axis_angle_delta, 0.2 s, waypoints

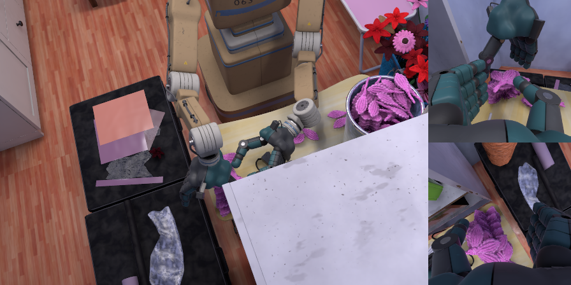R 782 -383 95, 26 -13 -96, -53 -85 -3, 143, tips 0 -86 181, 43 83 183, 14 83 183, -14 83 183, -43 83 183. L 751 -259 110, 40 -91 -12, -92 -39 -11, 60, tips 0 45 180, 43 -41 183, 14 -41 183, -14 -41 183, -43 -41 183. Camera 1176 -348 1286, -43 2 -90, 31 94 -13

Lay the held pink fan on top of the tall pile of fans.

right gripper: 14.4; thumb: 0.0 0.0 0.0; index: 0.0 0.0 0.0; middle: 0.0 0.0 0.0; ring: 0.0 0.0 0.0; little: 0.0 0.0 0.0
left position: 0.0 0.0 0.0; gripper: 5.8; thumb: 0.0 -0.1 0.0; index: 0.0 0.1 0.0; middle: 0.0 0.1 0.0; ring: 0.0 0.1 0.0; little: 0.0 0.1 0.0
